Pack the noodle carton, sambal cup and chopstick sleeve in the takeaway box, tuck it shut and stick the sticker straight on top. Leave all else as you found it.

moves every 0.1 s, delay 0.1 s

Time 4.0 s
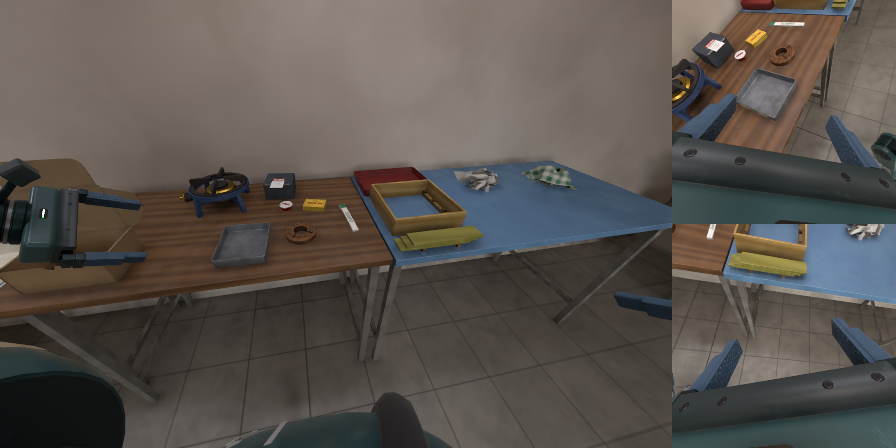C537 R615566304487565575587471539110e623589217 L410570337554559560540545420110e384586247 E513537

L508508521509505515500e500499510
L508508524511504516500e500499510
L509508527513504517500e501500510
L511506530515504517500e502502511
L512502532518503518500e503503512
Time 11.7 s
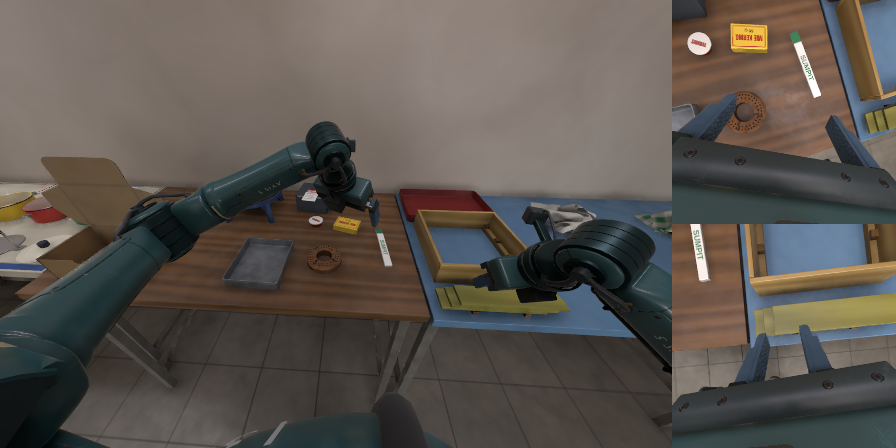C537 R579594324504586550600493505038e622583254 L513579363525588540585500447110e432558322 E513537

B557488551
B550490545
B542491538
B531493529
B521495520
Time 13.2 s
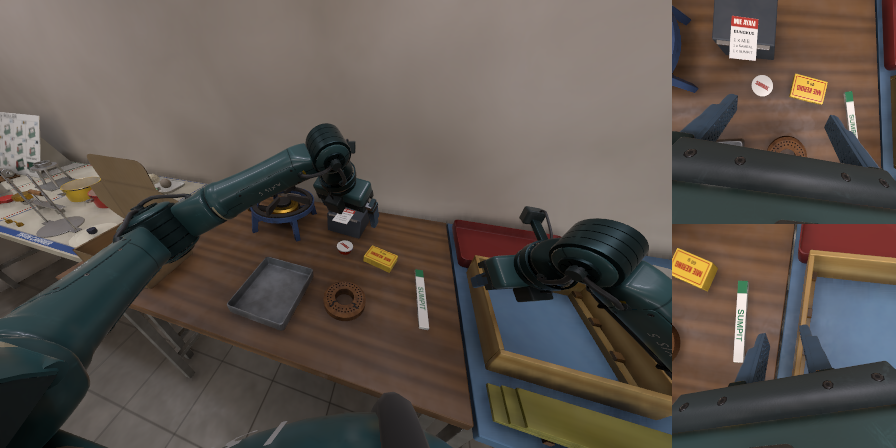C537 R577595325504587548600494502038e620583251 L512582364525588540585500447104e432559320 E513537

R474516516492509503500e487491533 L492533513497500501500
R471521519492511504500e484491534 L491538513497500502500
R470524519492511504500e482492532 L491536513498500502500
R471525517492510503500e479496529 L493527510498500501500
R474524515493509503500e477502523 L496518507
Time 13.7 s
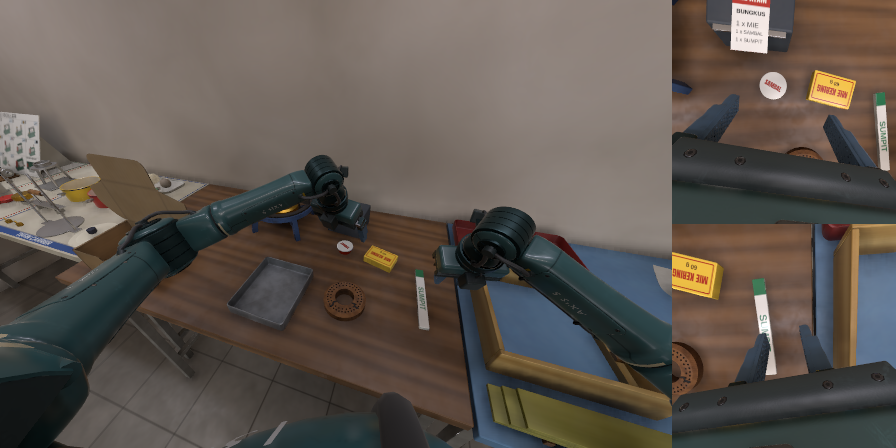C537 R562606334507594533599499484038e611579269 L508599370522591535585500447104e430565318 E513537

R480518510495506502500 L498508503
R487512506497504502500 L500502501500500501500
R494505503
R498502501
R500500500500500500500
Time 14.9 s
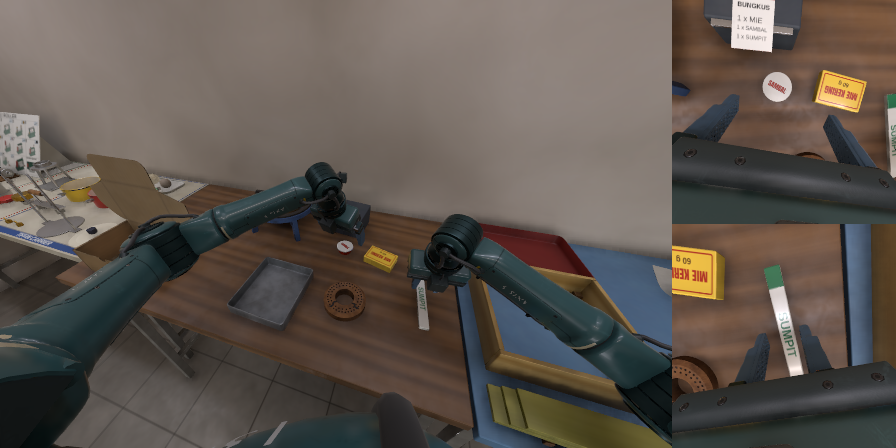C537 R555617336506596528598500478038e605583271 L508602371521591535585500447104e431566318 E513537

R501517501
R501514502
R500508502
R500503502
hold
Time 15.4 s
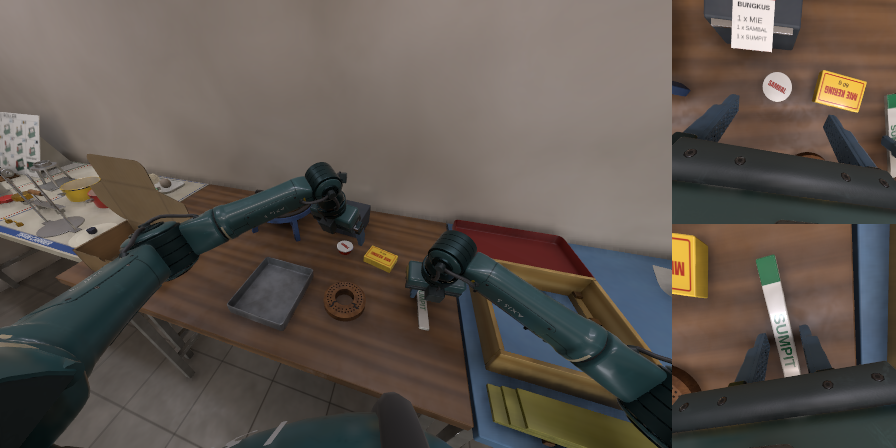C537 R556623337506596528598500478038e605585270 L508602371521591535585500447104e431566318 E513537

R500500500
R500500500500500500497
hold
hold
R500500500500500500497
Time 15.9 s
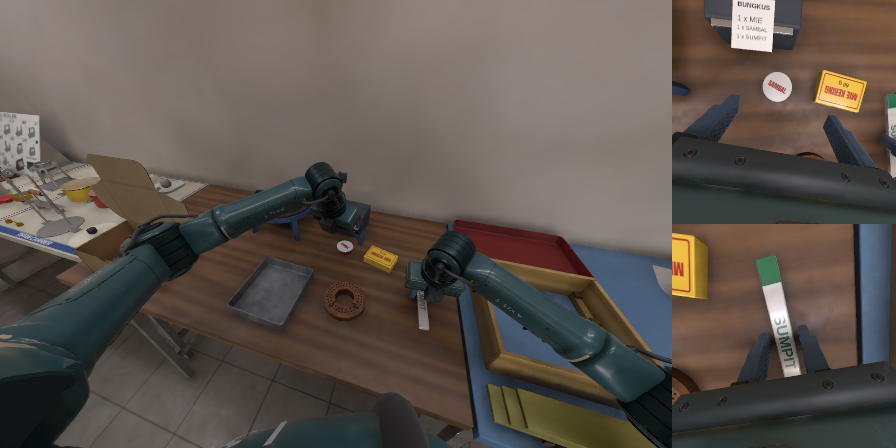C537 R556623337506596528598500478035e605585270 L508602371521591535585500447104e431566318 E513537

hold
R500500500500500500497
hold
R500500500500500500497
hold
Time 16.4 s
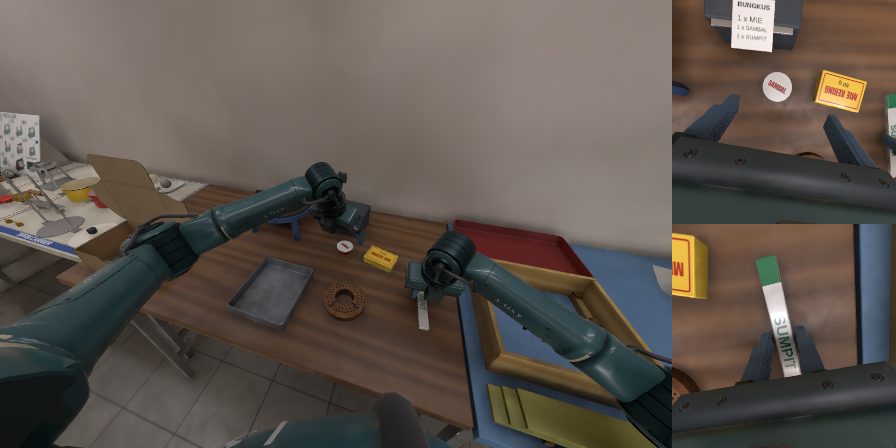C537 R556623337506596528598500478026e605585270 L508602371521591535585500447104e431566318 E513537

R500500500500500500497
hold
R500500500500500500497
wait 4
R500494499 L507502497
R500486499 L515504495
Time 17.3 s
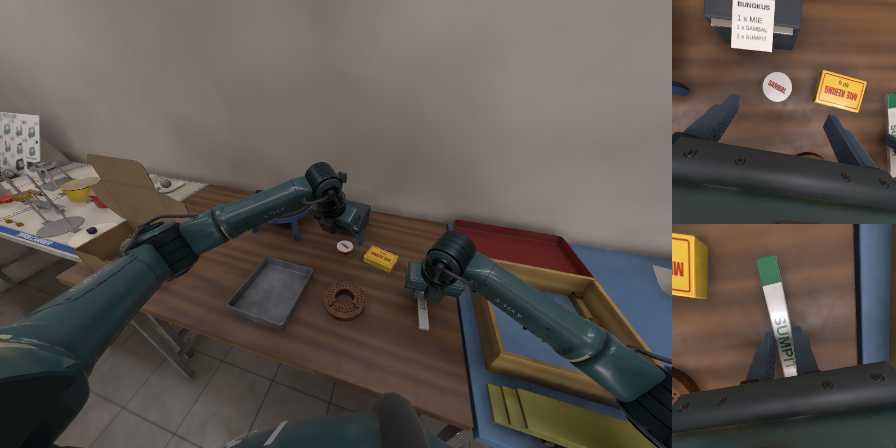C537 R556622336506596527598500478021e605585270 L509602371521591535585500447104e432566318 E513537

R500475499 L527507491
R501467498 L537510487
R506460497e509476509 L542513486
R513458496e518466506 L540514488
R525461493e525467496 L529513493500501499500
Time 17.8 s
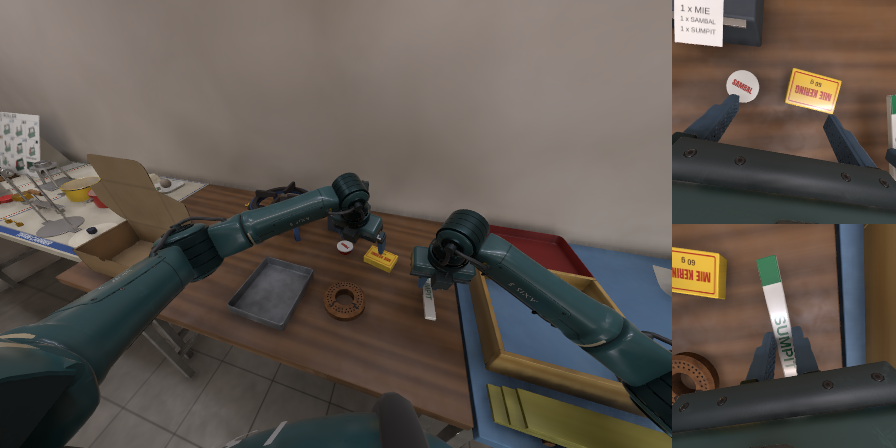C537 R558606336506596528598500478021e609574273 L525607366521591535585500447104e446569319 E513537

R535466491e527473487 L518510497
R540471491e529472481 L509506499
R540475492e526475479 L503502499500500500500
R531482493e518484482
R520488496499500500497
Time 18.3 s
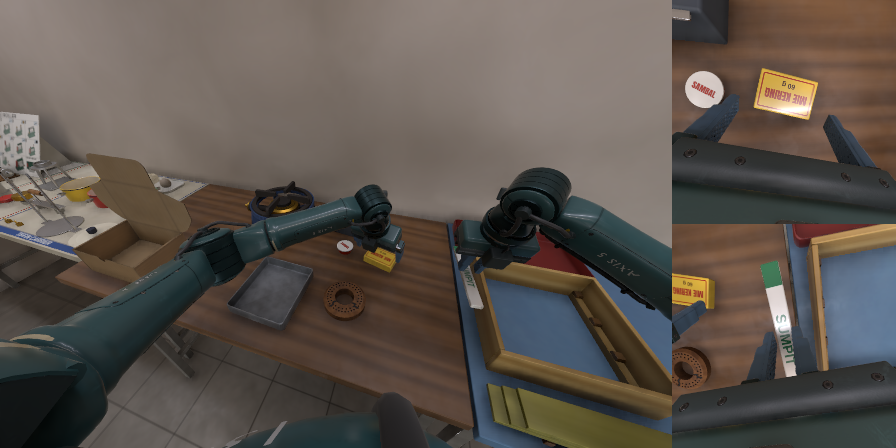C537 R578589331506596528598500478020e623561264 L532610364522591534585500447104e450570319 E513537

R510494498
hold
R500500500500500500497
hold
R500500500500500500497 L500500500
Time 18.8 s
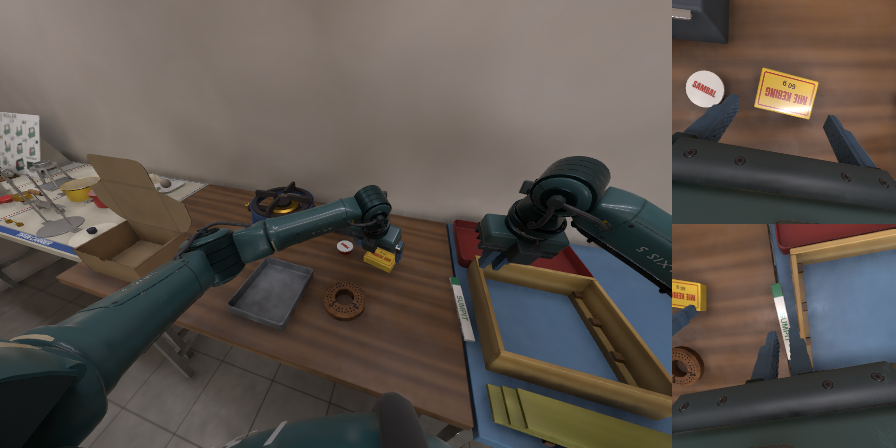C537 R580588331506596527598500479014e624560263 L532610364522591534585500447104e450570319 E513537

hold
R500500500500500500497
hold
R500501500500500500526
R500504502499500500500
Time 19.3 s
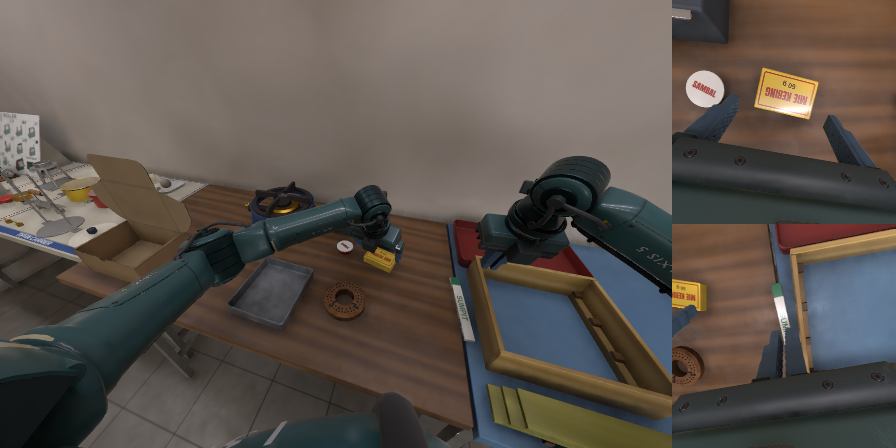C537 R580588331506596527598500479006e624560263 L532610364522591534585500447104e450570319 E513537

R499509504498500499500
R498518508495500499500
R497525510493500498500
R497528512493500498500
R497527512493501498500
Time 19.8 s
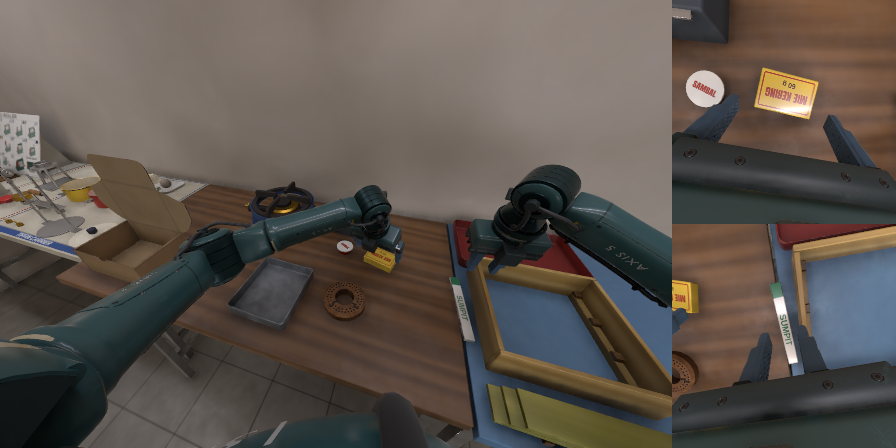C537 R579597334508598519598496479032e619563268 L532610364522591534585500447104e450570319 E513537

R498522509495501499500
R499514506497500499500
R500507503
hold
R500500500500500500500
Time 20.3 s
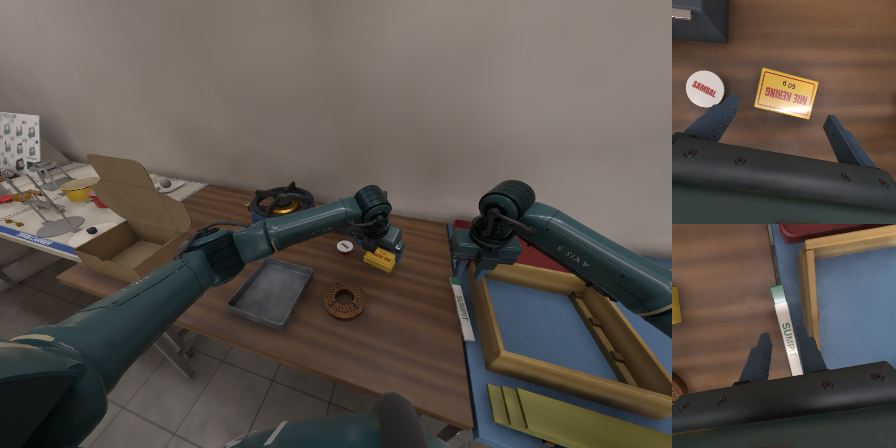C537 R578605338510599512597493479032e616565271 L532610364522591534585500447104e450570319 E513537

hold
R500500500
R500504501
R501509503
R501515504500499500500
R501520504
R502523504
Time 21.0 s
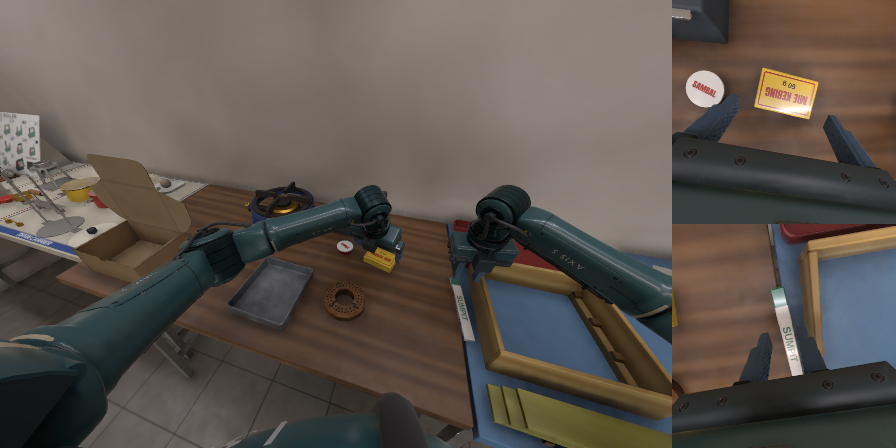C537 R579610339510599512598493479032e615567271 L532610364522591534585500447104e450570319 E513537

R503523504
R502522503
R502520502
R501515502
R501511501
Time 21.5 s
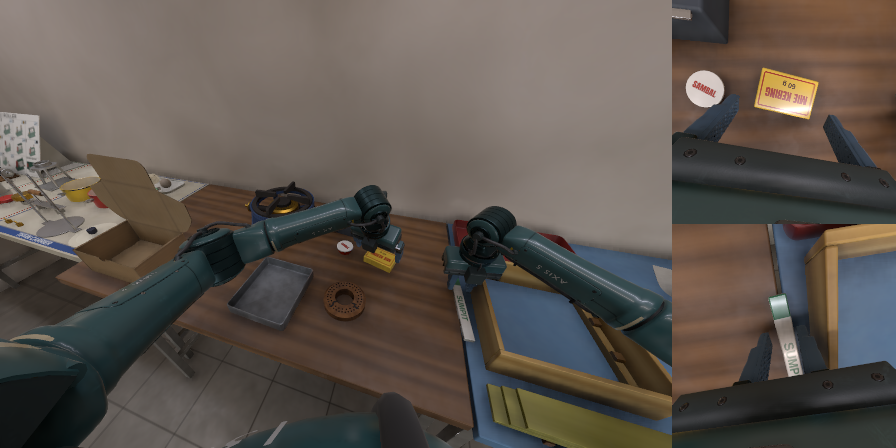C537 R580622341510599512598493479032e614571270 L532610364522591534585500447104e450570319 E513537

R501505501
hold
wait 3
R500500500
R500501500
hold
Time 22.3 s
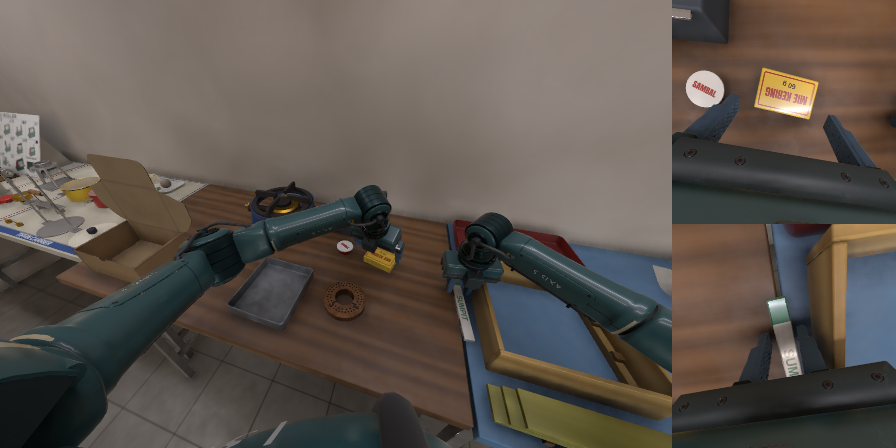C537 R580623341510599512598493479032e614572270 L532610364522591534585500447104e450570319 E513537

R500502500
R500501500500499500497
R500501500
hold
R500500500500500500497
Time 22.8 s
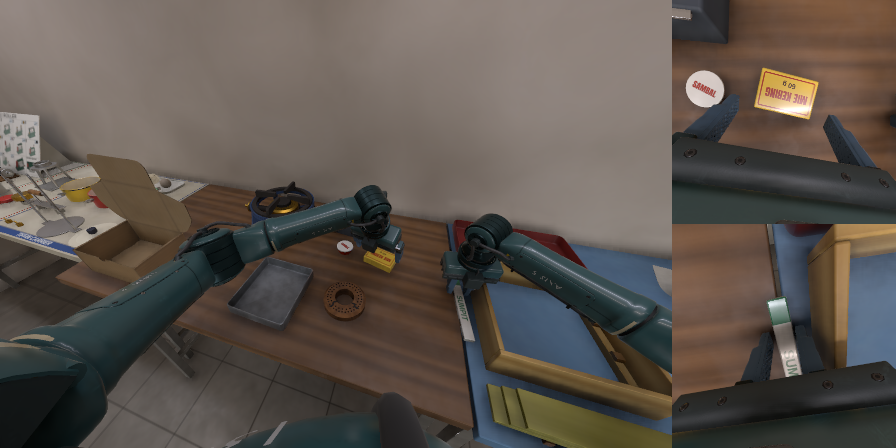C537 R580624341510599512598493480029e614572270 L532610364522591534585500447104e450570319 E513537

hold
R500500500500500500497
hold
R500500500500500500497
hold
hold
R500501500
hold
R500502500
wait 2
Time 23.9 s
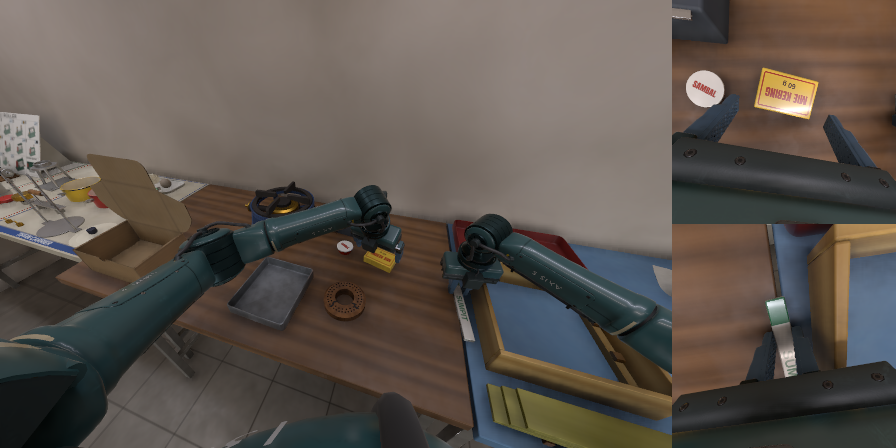C537 R580624341510599513598493480021e614572270 L532610364522591534585500447104e450570319 E513537

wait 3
R499498500 L501504502
R498493500 L503509504500501500500
R496484499 L505515505
R494476498 L506517507500501500500
R493471498 L506518507500501500500
R491468498 L505517507
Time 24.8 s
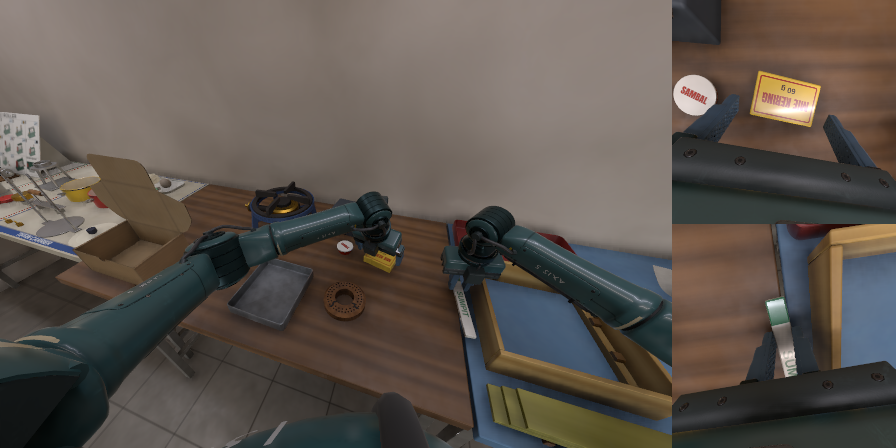C537 R578616340510599513598493480021e614569272 L534617367522591534584500445104e454572318 E513537

R489465499 L503514505
R489466501 L502508503500500500497
R493471510 L501504502500500500496
R499479519499501501500
R504490528 L500500500500500500497
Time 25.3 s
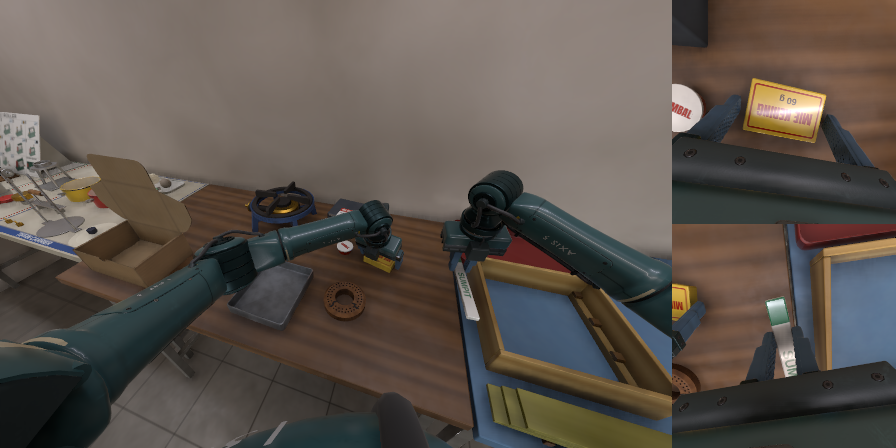C537 R574599343510599512598493480021e611562278 L536622369522591534584500445100e456573317 E513537

R507499533500500500500
R507504529 L500500500500500500497
R506503520 L500500500
R504502509 L500500500500500500497
R501501503
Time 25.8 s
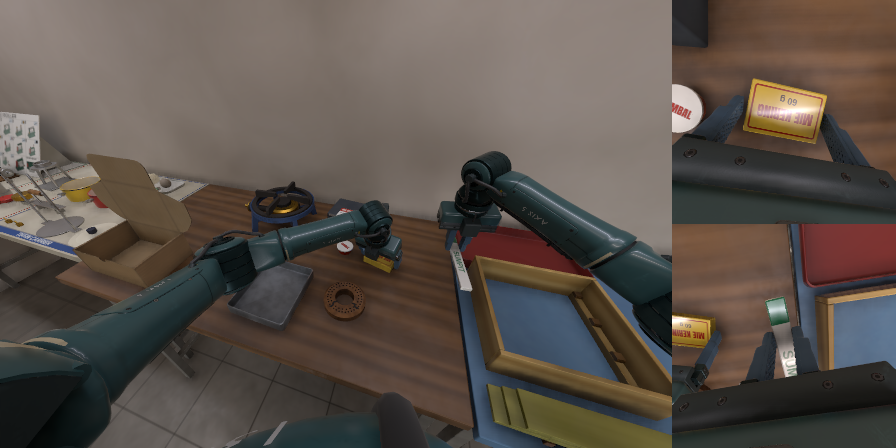C537 R577599356509599511598493480021e604559284 L536622369522591534584500445091e456573317 E513537

L500500500500500500497
hold
L500500500500500500497
hold
L500499500500500500497
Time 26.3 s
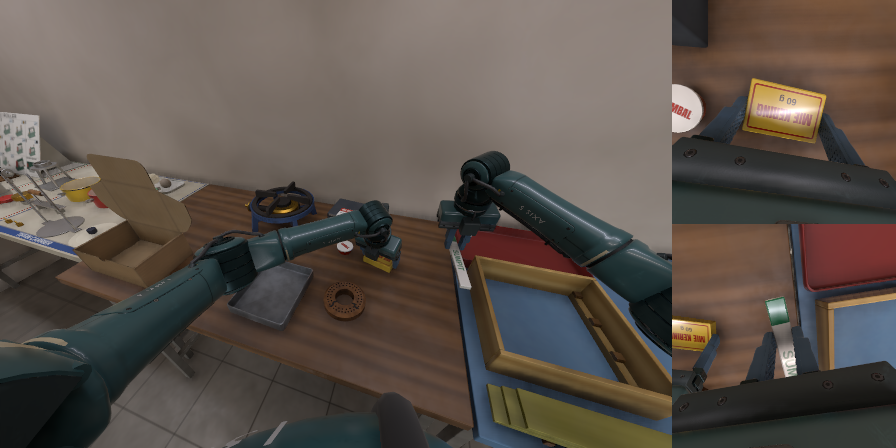C537 R577599356509599512598493480021e604559284 L536622369522591534584500445085e456573317 E513537

L500494499
L499486499
L497475498
L494468496
L486465493
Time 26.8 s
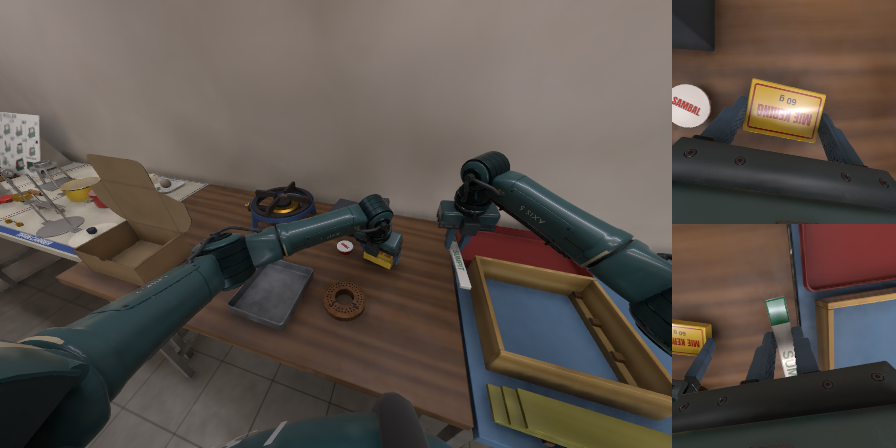C537 R577599356509599512598493480021e604559284 L534613368522591534584500445084e453569319 E513537

L476467490500499500500
L463473488500498500500
L455478487499498500500
L449483489499498500500
L447487491499497499500
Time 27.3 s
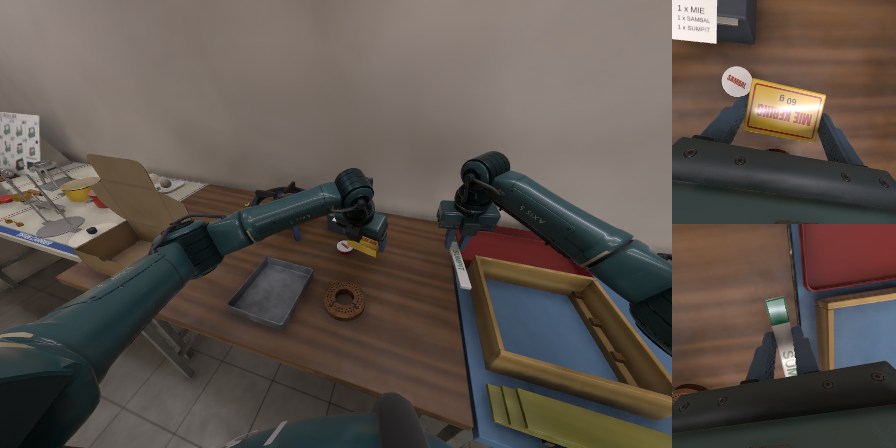C537 R577599356509599512598493480021e604559284 L518599362522591534585499447084e434566319 E513537

L447489492
L446489493499498500500
L446490494499497500500
L446491495
L446492495499498500500
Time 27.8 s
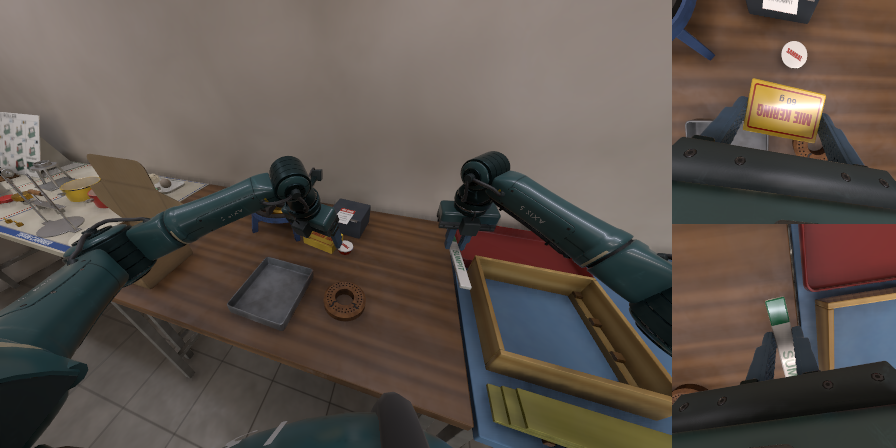C537 R577599356509599512598493480021e604559284 L486592358521591535587498451084e408563309 E513537

L446493495499497500500
L446493496500497499500
L446493497500498499500
L445493497499498500500
L446494498499497500500
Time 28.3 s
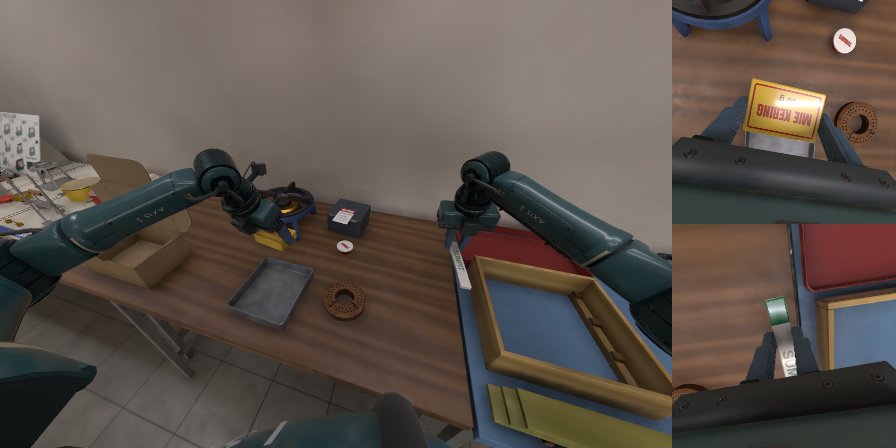C537 R577599356509599512598493480021e604559284 L457588356521591536589497455084e387557292 E513537

L446495499499497499500
L446496499499497499500
L445496499500497500500
L445496499500497500500
L445497500500497500500
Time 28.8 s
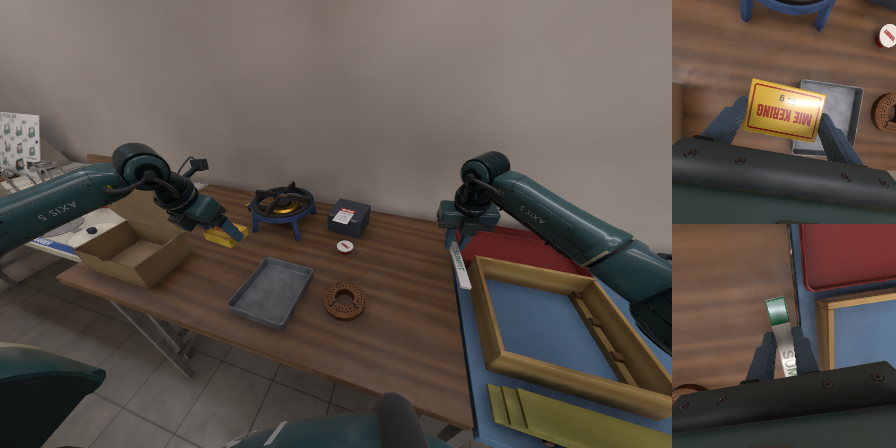C537 R577599356509599512598493480021e604559284 L430586355520591536591496460084e376546273 E513537

L446499501499497499500
L446500502499497499500
L445501503500497500500
L445503504500497500500
L446505506500497499500
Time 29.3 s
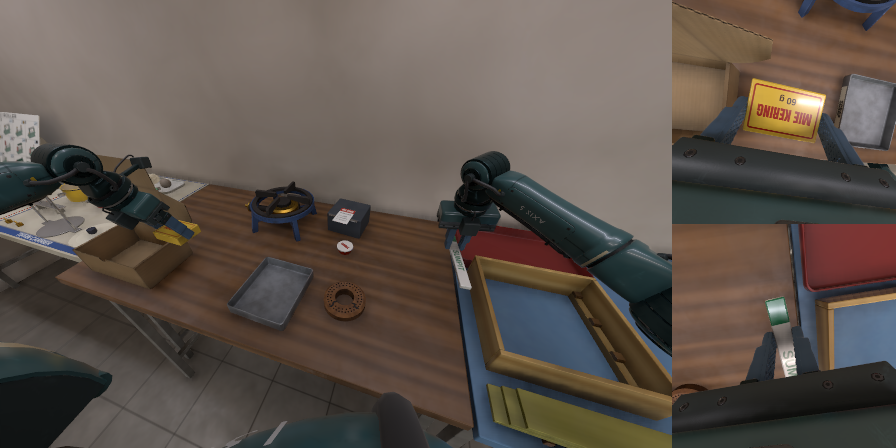C537 R577599356509599512598493480021e604559284 L397586356519591537594495465084e373539262 E513537

L447508508500497499500
L449510510500497500500
L453515513499497500500
L460518515
L471517514500498500500
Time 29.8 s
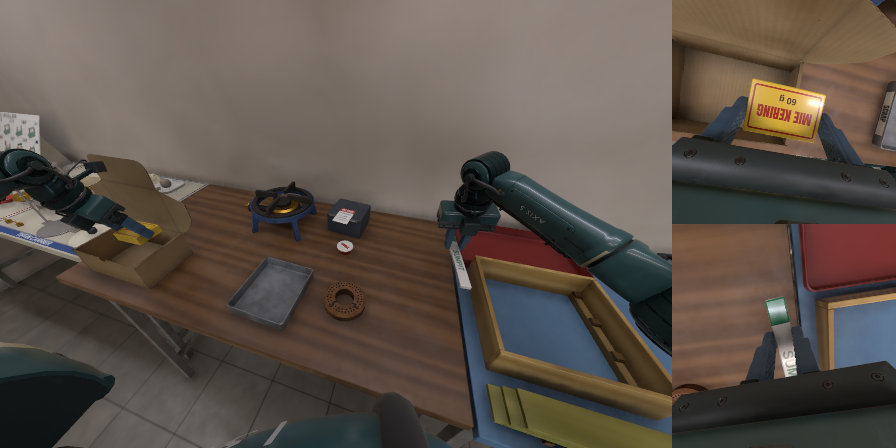C537 R577599356509599512598493480021e604559284 L373592361518591537595493470084e374543268 E513537

L483512510
L492505505
L498501502
hold
hold
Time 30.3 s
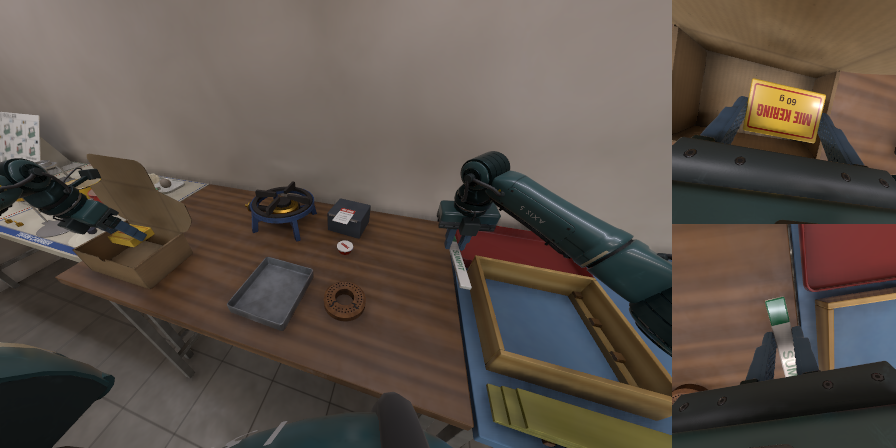C537 R577599356509599512598493480021e604559284 L367596365518591537595493471084e375546271 E513537

L501506502
L503513505
L505523508
L506529509
L506531508
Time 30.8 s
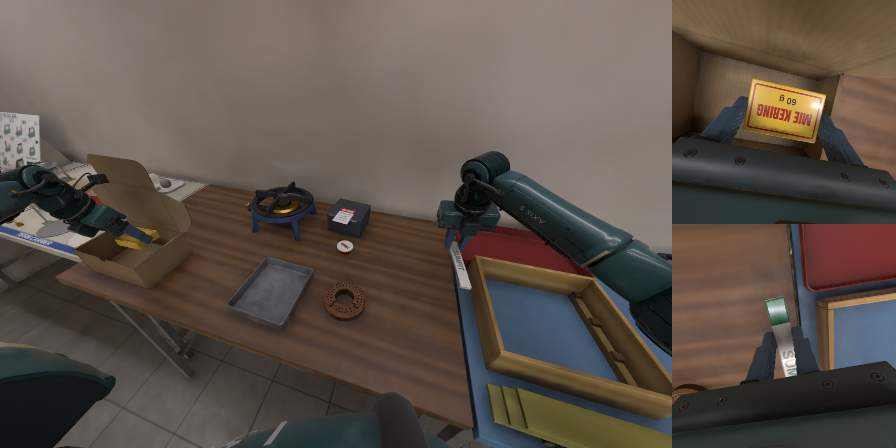C537 R577599356509599512598493480021e604559284 L368605367518591537595493471084e376549274 E513537

L504530506
L502526504
L501524502
L501518501
L501513500
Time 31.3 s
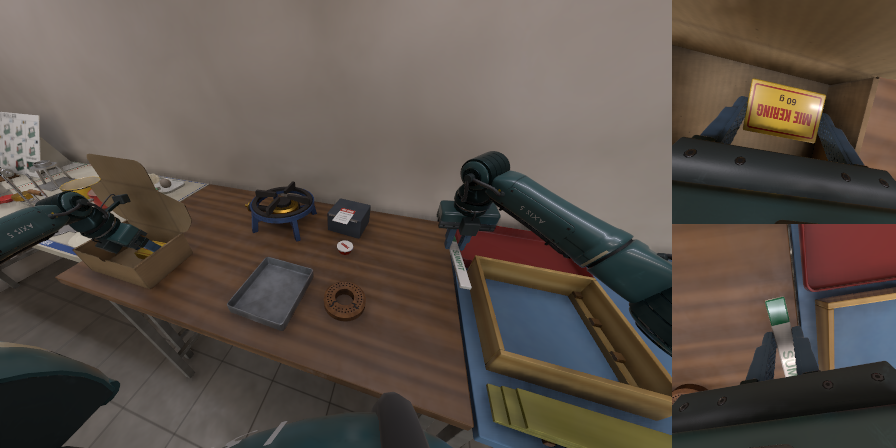C537 R577599356509599512598493480021e604559284 L370618369518591537595493471084e378555277 E513537

L500506500
L500502500500500500511
hold
hold
hold
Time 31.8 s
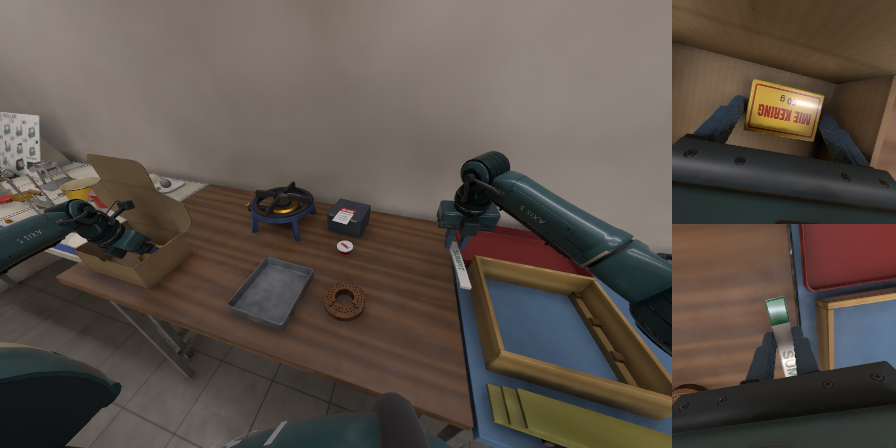C537 R577599356509599512598493480021e604559284 L370621369518591537595493471095e379555278 E513537

hold
hold
R498499496500497500500 L500495500
R496497491500494501500 L500488500
R492495484499490502500 L499476498
R489493479499487502500 L498467495
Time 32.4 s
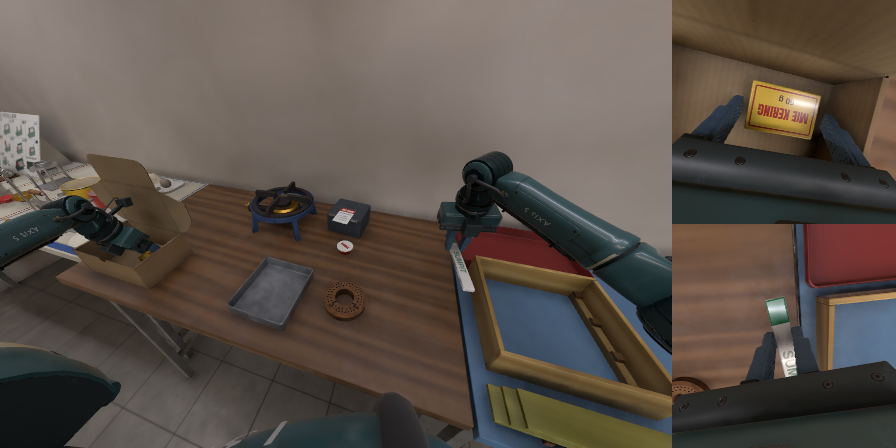C537 R575598353507599512599494488021e607560282 L370615369518591537595493471095e378553276 E513537

R487492475498484502500 L498459491
R486492473498483502500 L501454489500500500497
R486492473498482503500 L510456487500501500496
R486492473498482503500e514492489 L522461488500502500500
R486492473498483503500 L534471489500502500497
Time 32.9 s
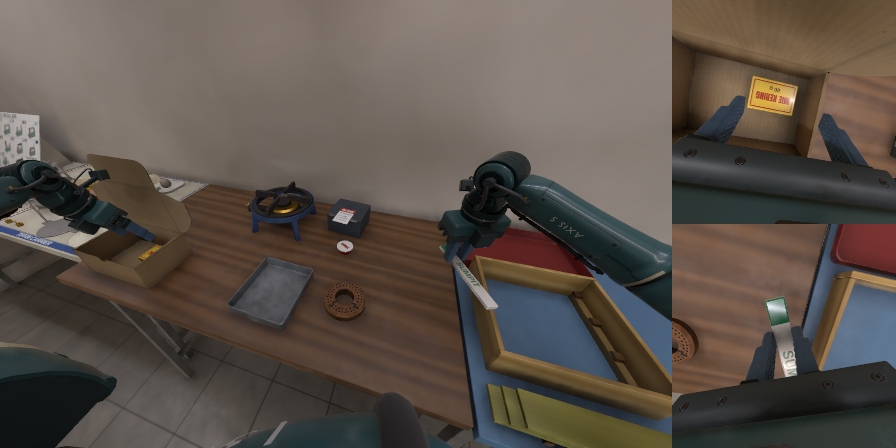C537 R568594339499599511598499520021e613559276 L374593364518591537595494470091e374544269 E513537

R486492473498483502500 L543479490500503500500
R485493473498483502500 L549487493500503500497
R486492473499483503500e509493492 L551493495500503501500
R487492474499483503500e510488492 L552497497500503501497
R488492476498484502500e507492494 L553499498500503500500
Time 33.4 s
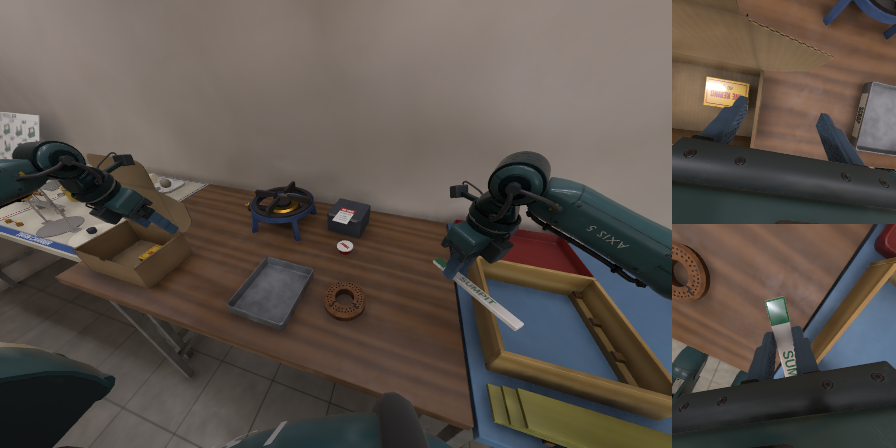C537 R560589324492599507587503550021e619555272 L399586360518591537594495465082e374542267 E513537

R490495481498488502500e503496497 L553502499500503500497
R494497488499493501500e503499497 L552504500500503500500e506511519
R497498494500496501500 L553506500500503500497
L552506501501503501500
R500500500499500500500 L552508501500503501497
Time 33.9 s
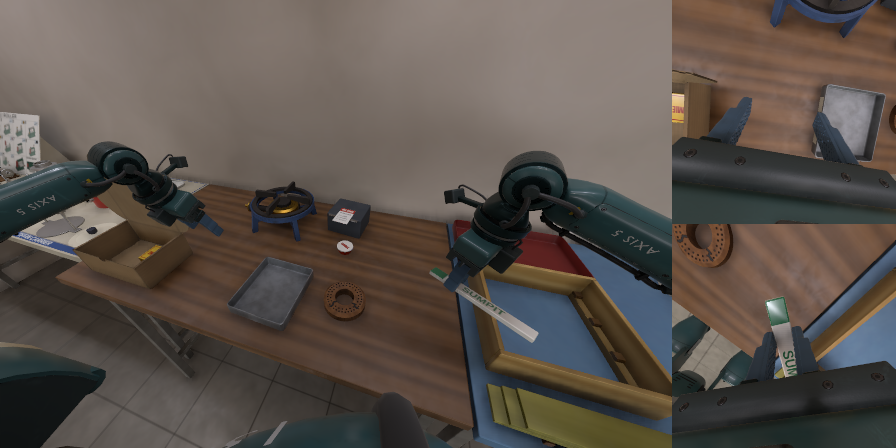C537 R557587318489599505579506561021e620555270 L431588360519591536591497459073e378549277 E513537

L552508502500503501500
L551509503500503500497
L552510504501503500500
L551511504501502501500
L551512505500503501500
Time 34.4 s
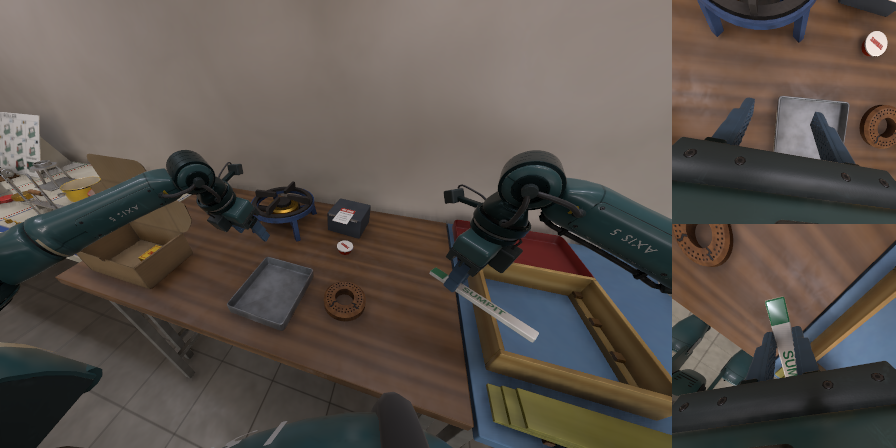C537 R557587318489599504579506561021e619554271 L459594362520591535589498455070e390559294 E513537

L551512506500503500500
L551513507501503500500
L549513508501502501500e537509526
L550514509500503501500
L549515511500503500500
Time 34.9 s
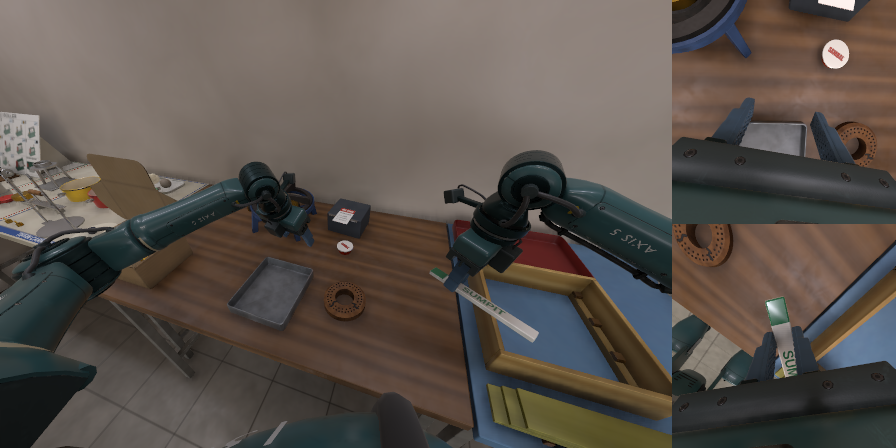C537 R557587318489599504579506560021e619554271 L483601366521592534587499451070e409566309 E513537

L547517513501503500500
L543518516
L538518518501502501500
L528514516
L517509512500502500500
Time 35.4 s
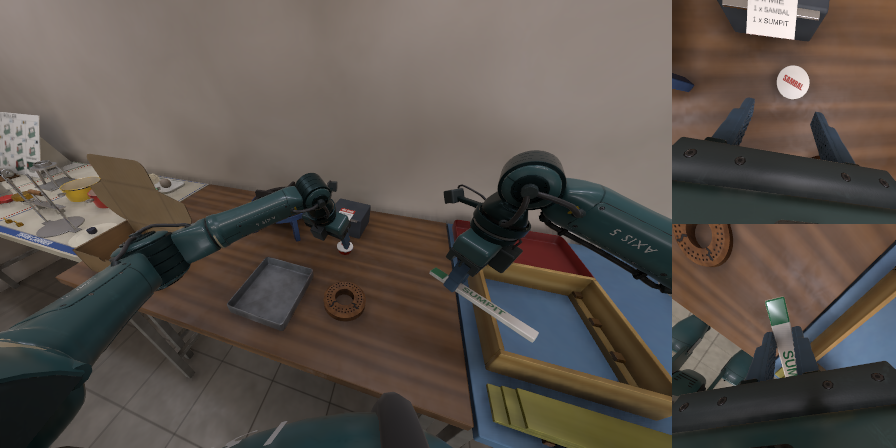C537 R557587318489599504579506560021e619554271 L505610374521592534585500448070e430569316 E513537

L507504507
hold
hold
L499500500
hold
hold
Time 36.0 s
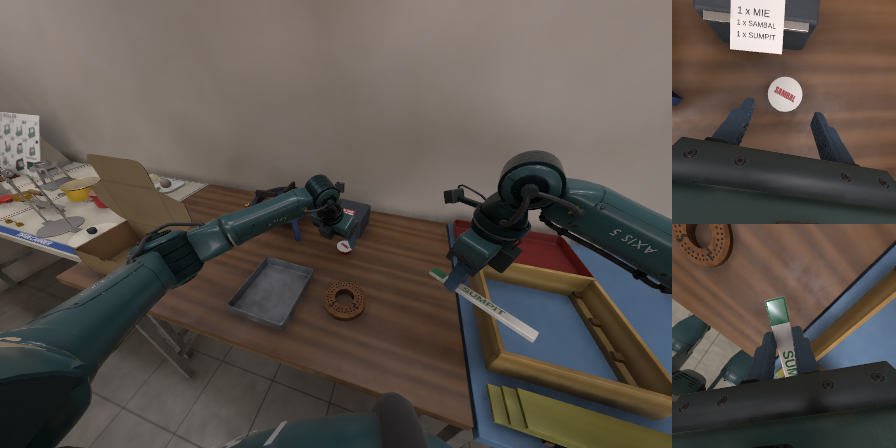C537 R557587318489599504579506560021e619555271 L506611376522592533585500447070e432570317 E513537

L501504502
L502509504
L504514505501500500500
L504517507
L505518507
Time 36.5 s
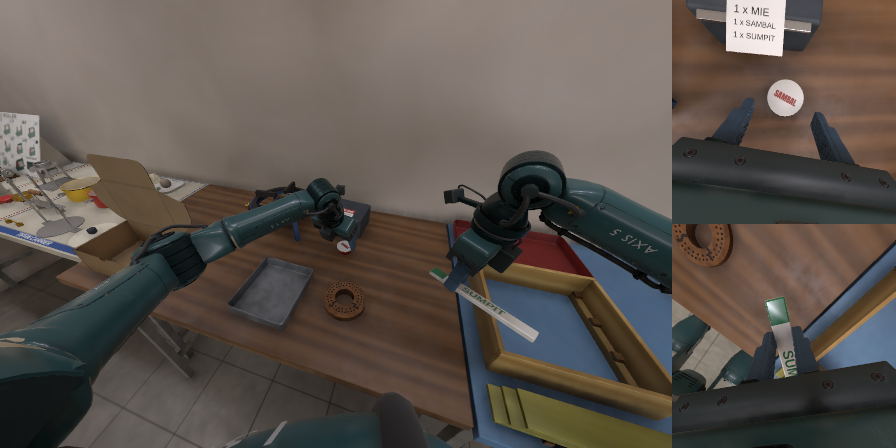C537 R557587318489599504579506560021e619555271 L507615378522592534585500447070e434571317 E513537

L504517506
L503513505
L502508504
hold
L500501500
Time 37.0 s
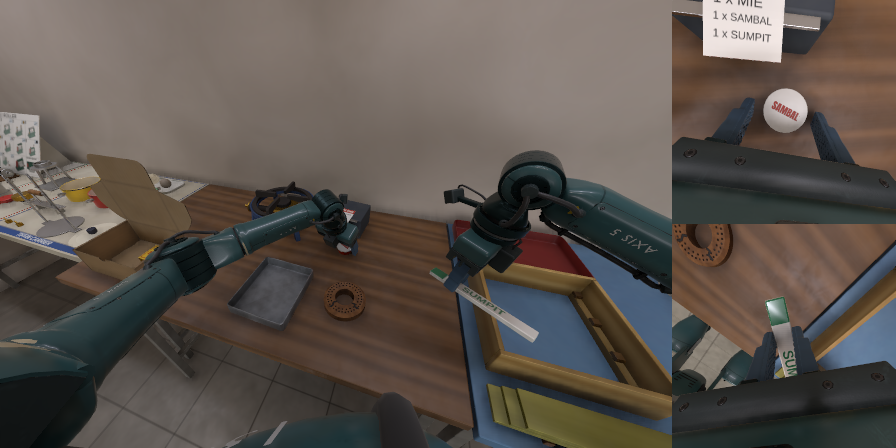C537 R557587318489599504579506560021e619554271 L509622380522592534585500447070e437573316 E513537

L499500500500500500497
L499500500500499500496
hold
L500500500500500500497
hold
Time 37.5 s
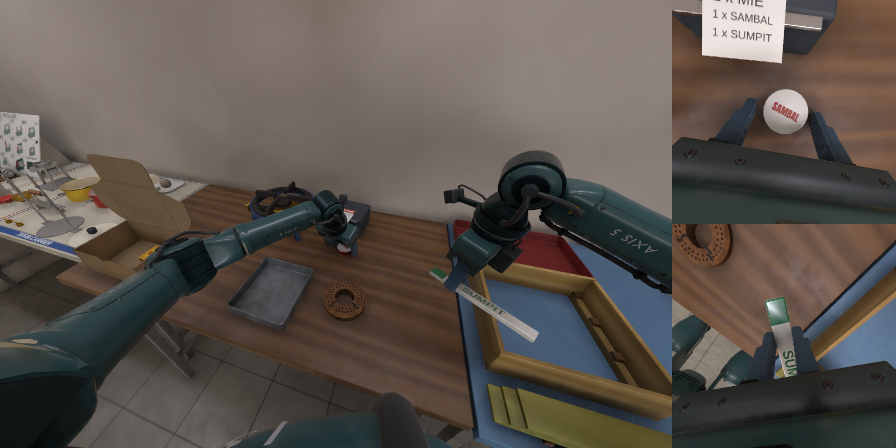C537 R557587318489599504579506560021e619555271 L509622380521591534585500447063e437573316 E513537

L500500500500500500497
hold
L500500500500500500497
hold
L500500500500500500497
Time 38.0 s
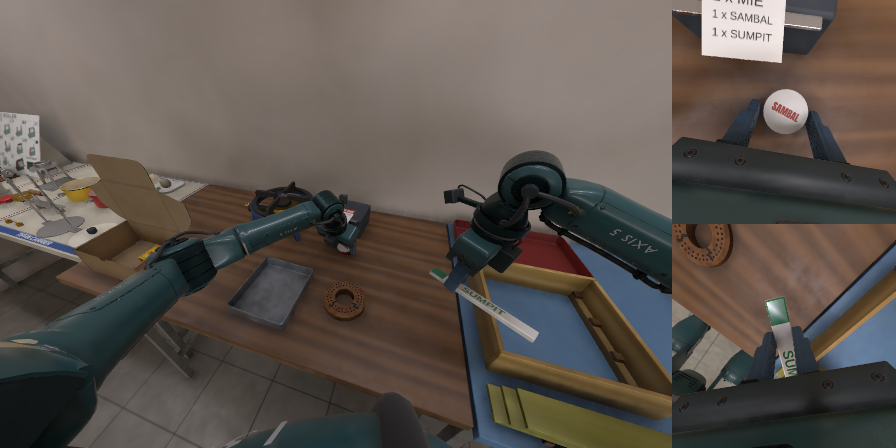C537 R557587318489599504579506560021e619555271 L509622380521592534585500447057e437573316 E513537

hold
L500500500500500500497
hold
L500500500500500500497
hold
hold
